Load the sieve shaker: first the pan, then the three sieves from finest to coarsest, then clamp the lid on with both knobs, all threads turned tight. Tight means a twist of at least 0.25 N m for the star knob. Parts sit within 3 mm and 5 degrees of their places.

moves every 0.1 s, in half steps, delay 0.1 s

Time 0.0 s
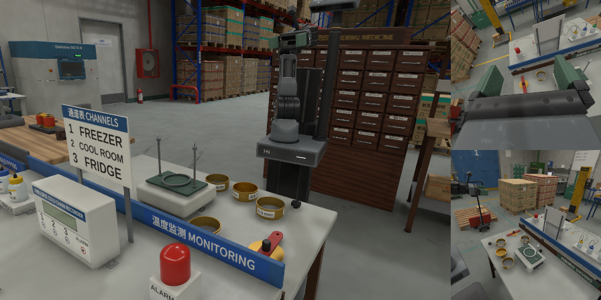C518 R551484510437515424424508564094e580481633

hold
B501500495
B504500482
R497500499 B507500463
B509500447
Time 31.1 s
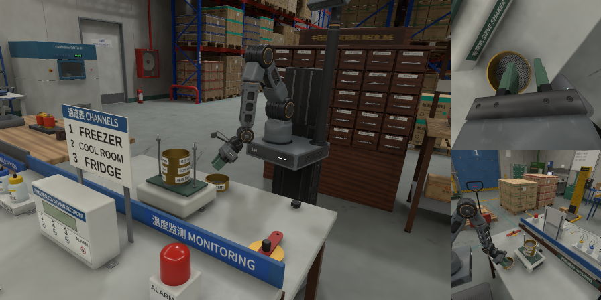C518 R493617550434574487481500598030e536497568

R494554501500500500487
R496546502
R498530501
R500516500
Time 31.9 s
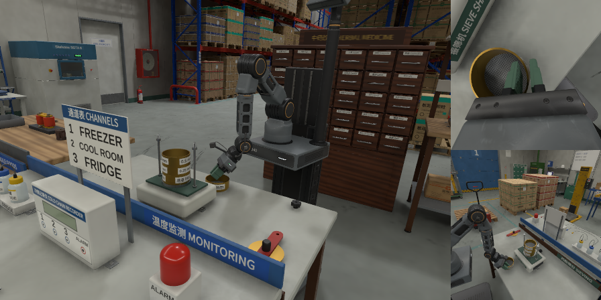C518 R492627550434574487481500598012e530506562

hold
R500500500
hold
hold
R500488500
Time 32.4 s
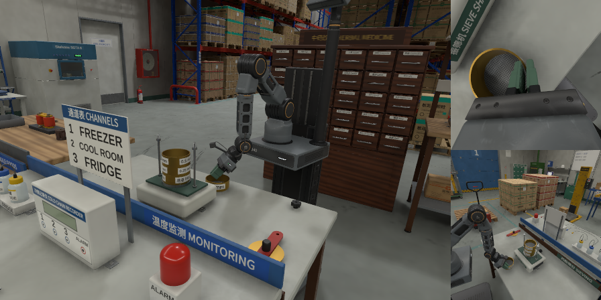C518 R492627550434574488481500598007e530506562

R499474498
R496456496
R494440492
R487420484498500501500
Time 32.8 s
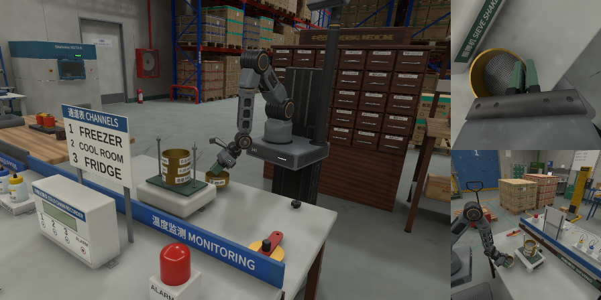C518 R491620549434574488481500598007e533501565

R484406477497500504500
R479398472498498505500
R476398470498498505500
R473398469498500505500
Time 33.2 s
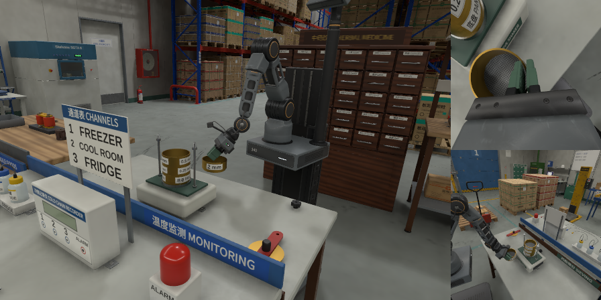C518 R488600544433573486480500598007e544488576

R471400470
R465404471501498502500
R455412469500496500500
R438432462499494498500
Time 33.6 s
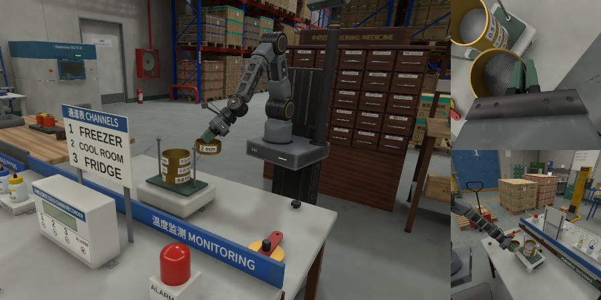C518 R480577537431571485479500598007e555481588

R425454453500494496500
R419478442502494495500
R421496437502494495500
R426510439
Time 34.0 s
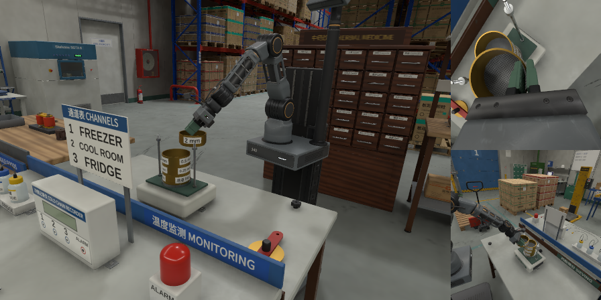C518 R465570527434574483475500597007e549484584

R437516447499496498500
R459516463
R476510479
R490506489
